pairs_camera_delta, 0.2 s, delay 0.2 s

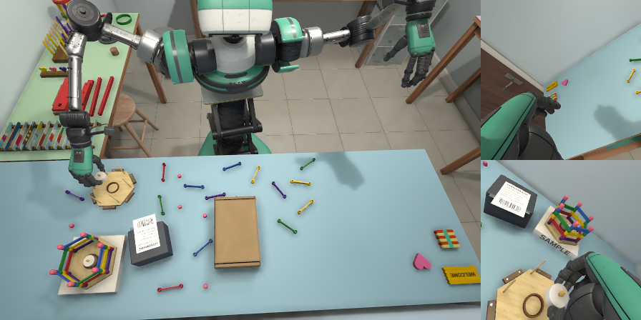R -505 59 866, -1 48 88, -7 87 -48, 28, tips 15 24 124, 21 68 125, 4 67 125, -12 62 122, -27 63 109. L 484 -278 746, -1 49 87, -21 -85 48, 96, tips 15 12 123, 21 -106 124, 4 -106 125, -13 -107 122, -28 -104 102. Base. Camera 912, 1 -48 -88

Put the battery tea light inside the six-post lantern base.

R: position x=-2 y=+10 z=+19 grip=-15 thumb thumb_x=+1 thumb_y=+11 thumb_z=-3 index index_x=-1 index_y=-7 index_z=-2 middle middle_x=+0 middle_y=-2 middle_z=-1 ring ring_x=+0 ring_y=+0 ring_z=+0 little little_x=+0 little_y=+1 little_z=+0 | L: position x=+0 y=+0 z=+0 | base forward=+0 left=+0 turn_left=+0.0
